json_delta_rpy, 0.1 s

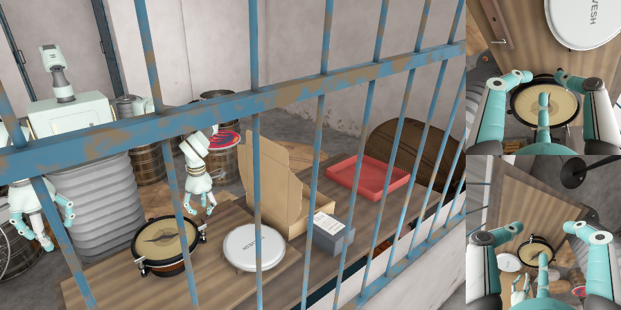R 611 -162 366, 0 0 -100, -99 11 0, 74, tips 0 -45 146, 39 22 147, -39 22 147. L 552 269 189, -1 0 -100, 93 36 0, 41, tips 0 29 146, 25 -14 146, -24 -14 146. Base. Camera 1303 -79 822, -74 49 -46, 57 82 -6

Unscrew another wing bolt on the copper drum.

{"left": {"position": {"x": 6.6, "y": -3.2, "z": 0.6}, "rotation": {"roll": -0.2, "pitch": 0.0, "yaw": -3.9}}}
